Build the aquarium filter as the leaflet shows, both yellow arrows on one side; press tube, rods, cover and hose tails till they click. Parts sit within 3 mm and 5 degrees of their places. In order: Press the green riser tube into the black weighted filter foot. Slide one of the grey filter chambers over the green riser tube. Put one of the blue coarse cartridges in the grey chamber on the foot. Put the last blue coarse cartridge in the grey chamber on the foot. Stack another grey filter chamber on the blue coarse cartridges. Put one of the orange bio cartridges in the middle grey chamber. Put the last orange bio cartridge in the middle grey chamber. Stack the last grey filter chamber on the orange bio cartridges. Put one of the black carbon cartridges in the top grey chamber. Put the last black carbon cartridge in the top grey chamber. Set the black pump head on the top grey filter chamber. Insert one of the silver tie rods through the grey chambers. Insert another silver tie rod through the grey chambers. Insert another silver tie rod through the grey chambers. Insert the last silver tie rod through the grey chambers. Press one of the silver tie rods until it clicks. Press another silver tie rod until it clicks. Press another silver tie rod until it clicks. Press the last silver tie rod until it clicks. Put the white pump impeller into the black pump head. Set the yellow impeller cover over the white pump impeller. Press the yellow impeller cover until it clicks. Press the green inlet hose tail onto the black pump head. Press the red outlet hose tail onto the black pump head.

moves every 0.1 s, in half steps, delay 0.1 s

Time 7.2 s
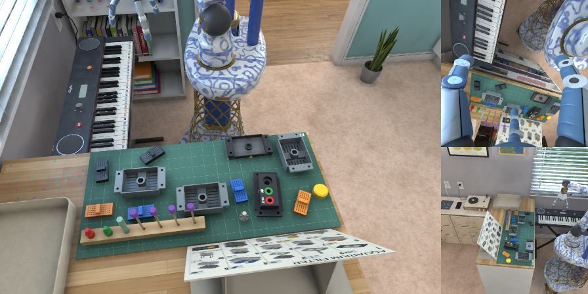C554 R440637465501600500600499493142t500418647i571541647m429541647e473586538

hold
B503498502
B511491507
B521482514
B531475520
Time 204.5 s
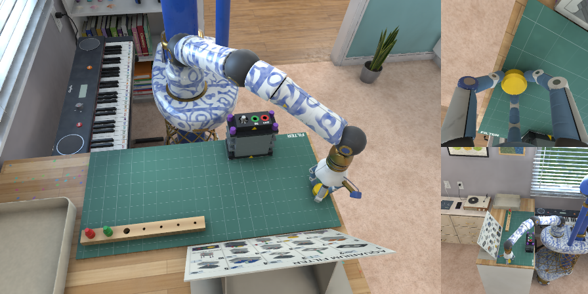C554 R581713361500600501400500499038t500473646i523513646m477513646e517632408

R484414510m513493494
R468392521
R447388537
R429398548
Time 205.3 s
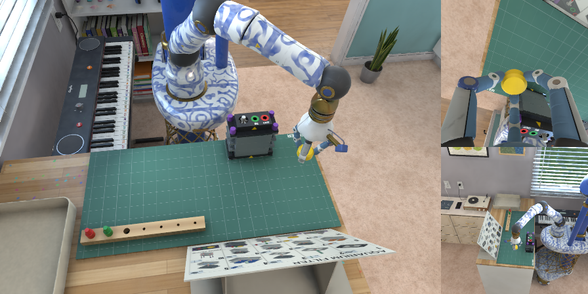C554 R558676377501600500400501500038t500473646i523513646m477513646e490595427

R392454575
R389460575
R393470574503500502500
R403480568
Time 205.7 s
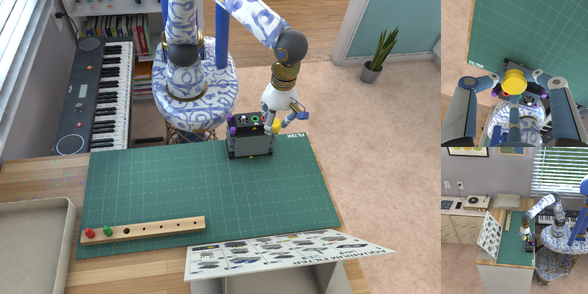C554 R535667393502600499400502500038t500473646i523513646m477513646e478583455

R428498552
R454516532
R477522513
R492518504
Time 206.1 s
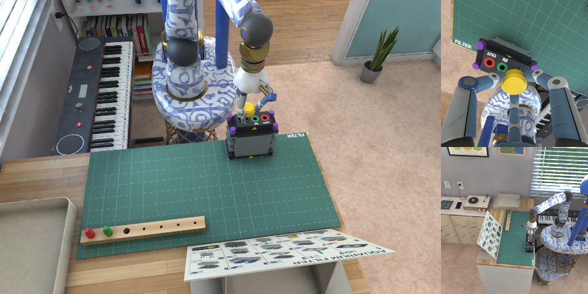C554 R521667403501600500400501500038t500473646i523513646m477513646e477581469

R499510502
R500506500
Rt500511496m512492495
hold
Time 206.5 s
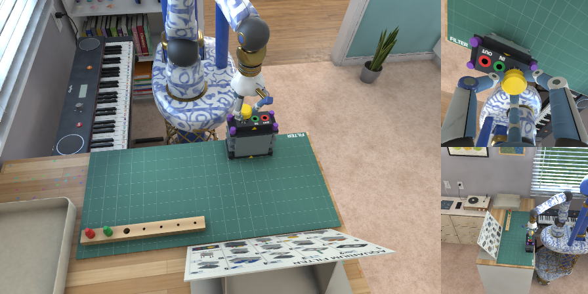C554 R521669403501600500400501500038t500473646i523513646m477513646e477581468

hold
R498506499498500499500t500507497i491496496m508495497
R500516497495500496500
R500518497i491495497
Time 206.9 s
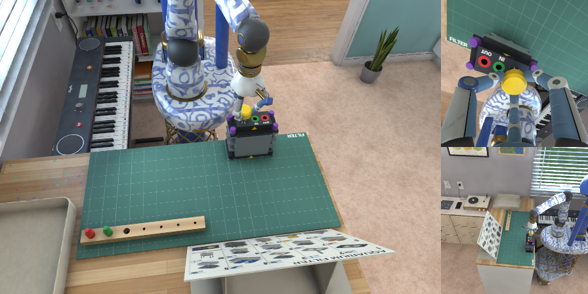C554 R521671403502600499400502500038t500473646i523513646m476513646e477581468

R500518500t500508497i490494496m510494496
R500518500t500509497i488493496m512493496
R500516500t500510497i487492495m513492495
R500510500
